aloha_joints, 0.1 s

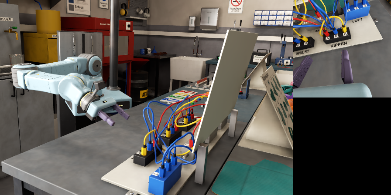R joints 59 92 91 91 99 -33 6, 742 -92 109, 74 49 -46, 55 -84 0, 70. Torso joints 551. Camera 1506 -349 393, -87 43 -24, 43 90 4
[1.021, 1.602, 1.594, 1.583, 1.724, -0.582, 0.111, 0.97, 0.551]

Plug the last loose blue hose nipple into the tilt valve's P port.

[1.063, 1.496, 1.591, 1.570, 1.935, -0.748, 0.076, 1.00, 0.551]
